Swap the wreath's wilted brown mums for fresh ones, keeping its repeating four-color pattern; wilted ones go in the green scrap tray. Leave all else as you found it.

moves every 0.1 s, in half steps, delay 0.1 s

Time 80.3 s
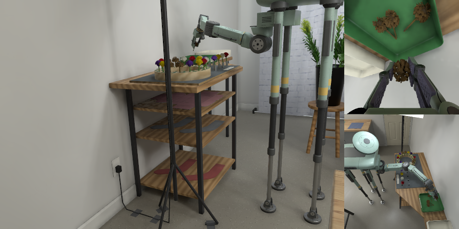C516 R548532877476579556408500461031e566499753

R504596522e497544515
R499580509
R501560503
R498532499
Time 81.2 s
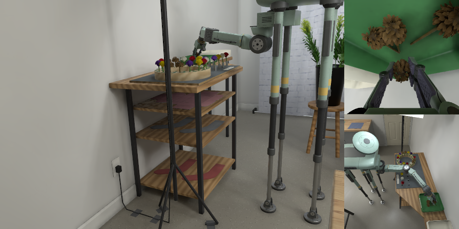C516 R549553882475579557408500460031e566510757

R500500500500500500525
hold
hold
hold
hold
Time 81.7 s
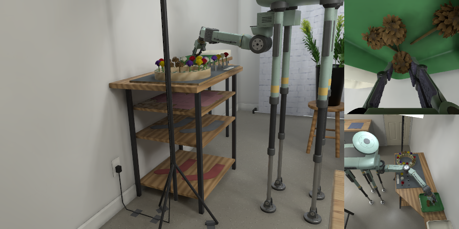C516 R549553882475579557408500460041e566510757

hold
hold
R500500500
R501488498
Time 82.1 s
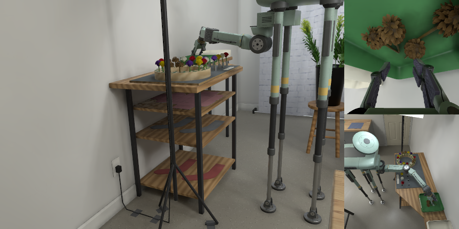C516 R549553882475579557408500460056e566510757

R503464492
R507434483498500499500
R509410472494502498500e505448489
R510404453491502496500
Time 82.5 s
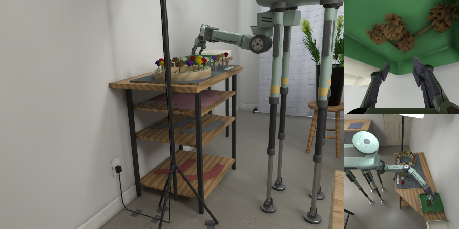C516 R550546880476579556408500460056e565507755

R505416428489504495500
R501442405487504494500
R497470390487504494500e456466415
R495492381487504494500e454474404
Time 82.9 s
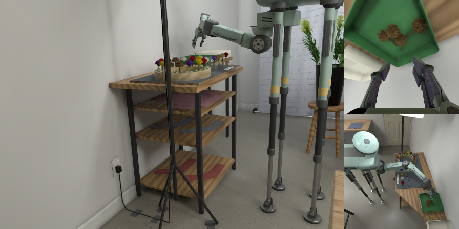C516 R551529867479583551407500462056e562497747

R493502377487504494500e455488402
R494508376486504493500e455514409
R494508376486504493500e459522410
R492508379486504496500e469514410
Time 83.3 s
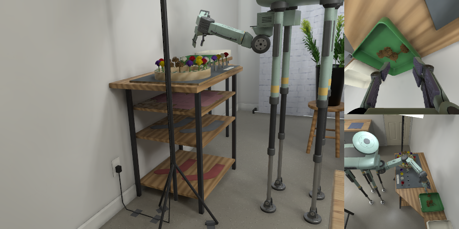C516 R550528842483588545406500465056e552494727

R492506379486504496500e479502409
R494506380484504494500e485500408
R494506380486502493500e489502408
R494508380487502494500e494504409
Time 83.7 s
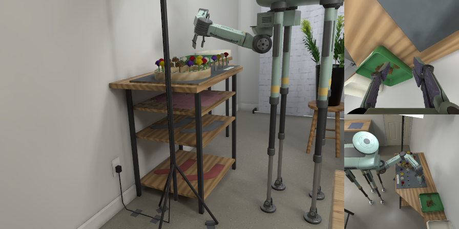C516 R548529818487592537405499467056e547496708

R494508376486504496500e499508405
R493506377486504496500e504508408
R494506380484504494500e508508409
R494506380486504493500e512510410
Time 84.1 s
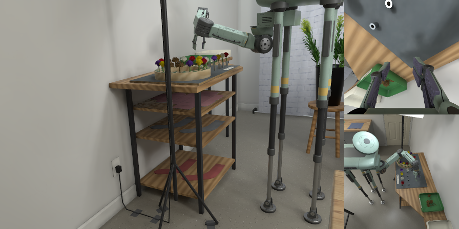C516 R547530793490595530405499469056e547497688

R494506376484504494500e519508407
R494506376486504496500e529500404
R493506377486504496500e534500407
R493506377486504496500e536508411
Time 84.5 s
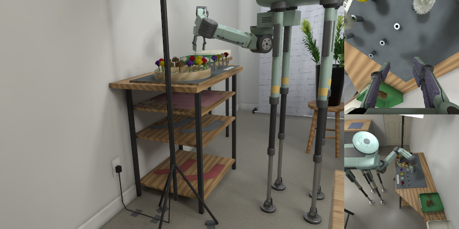C516 R546531769493598521404499472056e550498669

R494506383486504496500e535514420
R494504395489502495500e533514433
R496502420491502496500e527510448
R497504450
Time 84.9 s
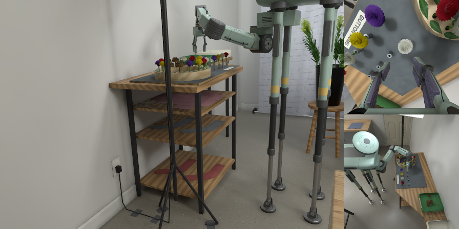C516 R544532745496599513403500474056e558500652

R498502477
R499502494498500499500
hold
hold
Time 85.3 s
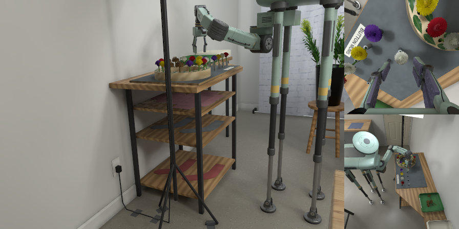C516 R544532739497599511403500475056e560502648

R503518499
R506536499
R503556499
R503564499
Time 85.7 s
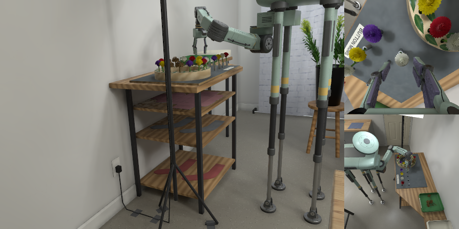C516 R544536739497599511403500475056e560503648

R502558501e501526488
R500542500
R500524500
hold
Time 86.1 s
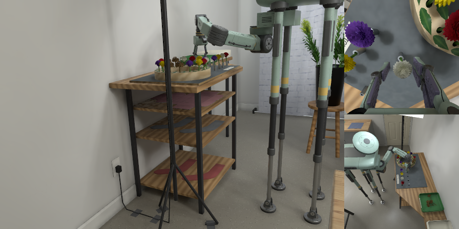C516 R545547739497599510403500475056e559509646

hold
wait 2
R500500500500500500476
hold
hold
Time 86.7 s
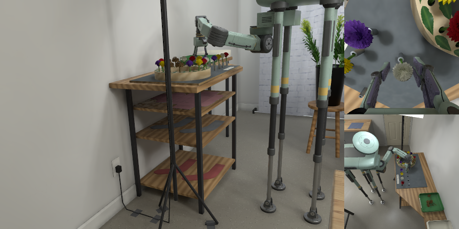C516 R545548739497599511403500475056e559510646

hold
hold
hold
hold
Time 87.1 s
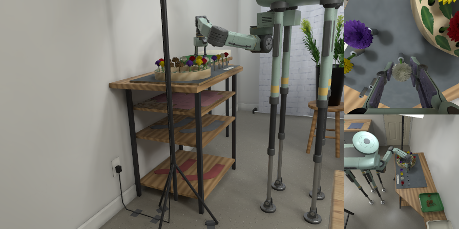C516 R545548739497599511403500475038e559510646

hold
R498496499
R498478499
R500456500500500500497
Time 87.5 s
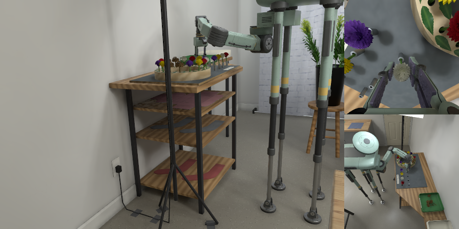C516 R545548739497599511403500475034e559509646

R502428501
R502410501e504450515
R500398500e507442519
R501400498e507446519
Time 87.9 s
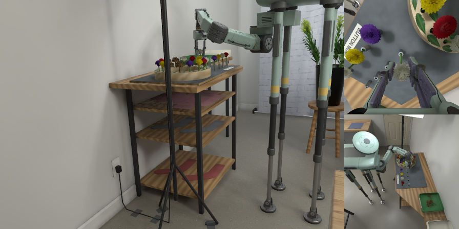C516 R545535739497599511403500475033e560503648

R500420500e505458518
R500448500
R500476500
hold
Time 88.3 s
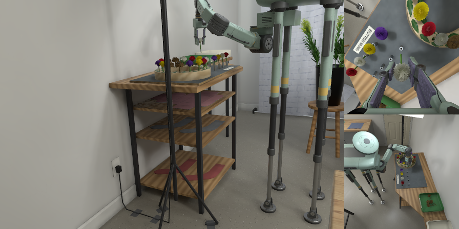C516 R545518739497599511403500475033e561494651

R500500500
hold
R497500498
R481500485500502500500
R458500469502504501500e514498478
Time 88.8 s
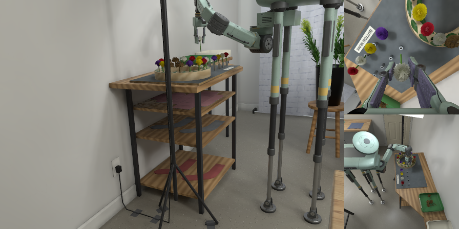C516 R544517738497599510403500475033e561494651

R432502450502506501500e527492467
R414500435502508504500e523504465
R405502427502508504500e521508468
R403502425503510502500e521498476
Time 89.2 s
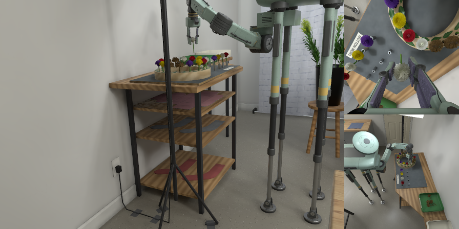C516 R530517728497599512402499480033e564494646

R403500425502510504500e514502483
R404498428504510505500e500512493
R404500428504508505500e490518501
R403502425502508504500e488514507
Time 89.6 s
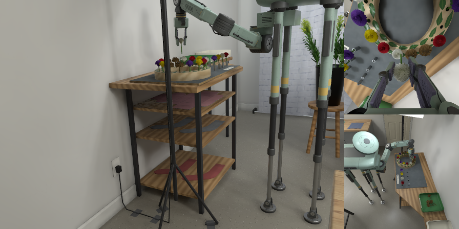C516 R510517713496599515401498487033e567495642

R404502428502510504500e486508514
R404502428502510504500e480504523
R405500429502508504500e474502531
R410500433502508504500e474498538
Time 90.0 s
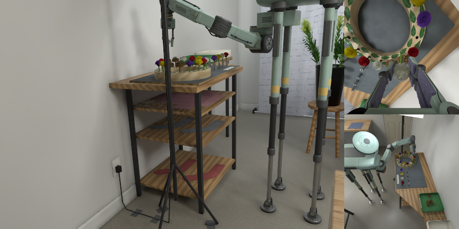C516 R490517698496598518400497493033e563498645

R426500448502508504500
R448500463
R472500481
hold
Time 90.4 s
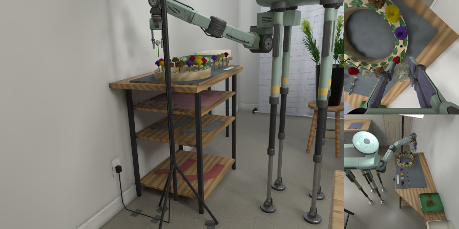C516 R477518688496598520400496497033e558497653

hold
hold
R499522502
R499544502
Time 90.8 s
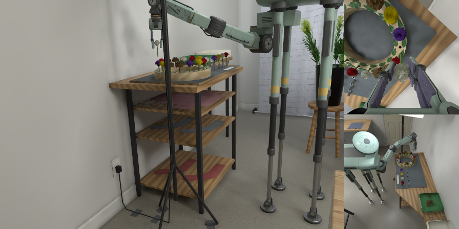C516 R477518688495598519400495497033e558497654

R497568501
R497576501e507538471
R500572500
R502560501
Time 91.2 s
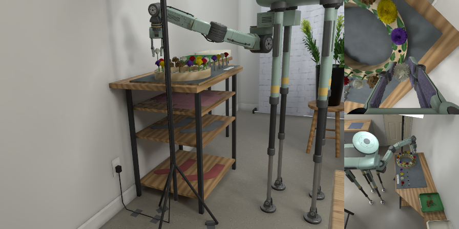C516 R476531688495598519400495497033e558504649

R500552500
R500550500
R500544500
R501536498
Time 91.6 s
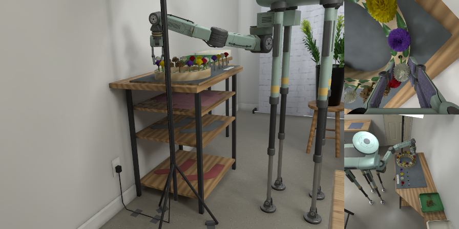C516 R476542688495598519400496497033e559511646

R500522500
R500508500
hold
hold
R500502500500500500523
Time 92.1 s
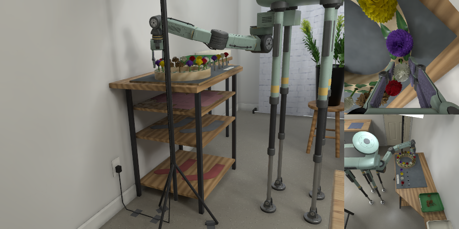C516 R476546688495598519400495497033e560514644

hold
hold
hold
hold
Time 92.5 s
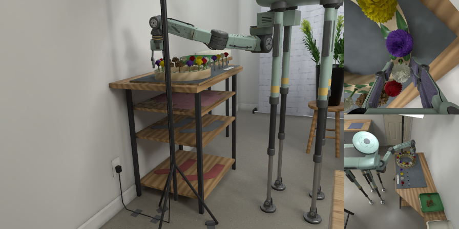C516 R476546688495598519400495497048e560514644

hold
R500488500
R500466500e500474507
R501442498
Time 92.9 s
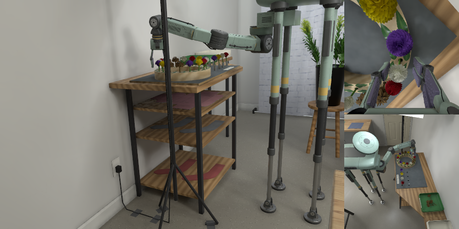C516 R476545688495598519400495497056e559513645

R504426493
R508432484500494500500
R513456473497480498500
R518480462495470497500
